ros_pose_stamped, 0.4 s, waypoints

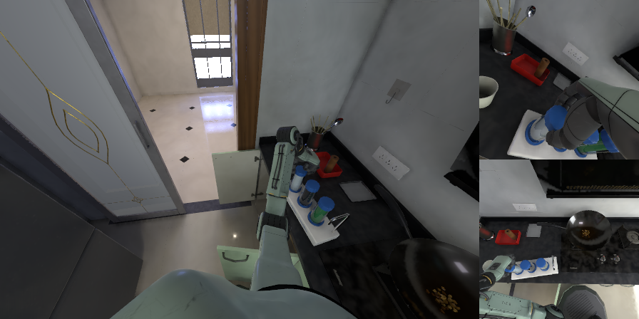R 665 260 177, 0 0 -100, 79 -61 0, 54, tips 20 19 149, 31 91 151, 8 92 150, -13 51 68. Base. Camera 84 62 766, 48 54 -69, 75 -66 0
pose: {position: {x: 0.6649, y: 0.2601, z: 0.1772}, orientation: {x: -0.897, y: -0.442, z: -0.003, w: 0.001}}
gripper: {position: 0.0536}
thumb: {thumb_x: 0.0195, thumb_y: 0.0186, thumb_z: 0.1490}
index: {index_x: 0.0310, index_y: 0.0911, index_z: 0.1506}
middle: {middle_x: 0.0079, middle_y: 0.0916, middle_z: 0.1500}
ring: {ring_x: -0.0133, ring_y: 0.0513, ring_z: 0.0675}
base: {forward: 0.0000, left: 0.0000, turn_left: 0.000}

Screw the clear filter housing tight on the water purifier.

pose: {position: {x: 0.6648, y: 0.2601, z: 0.1771}, orientation: {x: -0.797, y: -0.604, z: 0.001, w: -0.001}}
gripper: {position: 0.0640}
thumb: {thumb_x: 0.0196, thumb_y: 0.0134, thumb_z: 0.1491}
index: {index_x: 0.0310, index_y: 0.0978, index_z: 0.1502}
middle: {middle_x: 0.0079, middle_y: 0.0982, middle_z: 0.1500}
ring: {ring_x: -0.0133, ring_y: 0.0503, ring_z: 0.0715}
base: {forward: 0.0003, left: 0.0000, turn_left: 0.000}
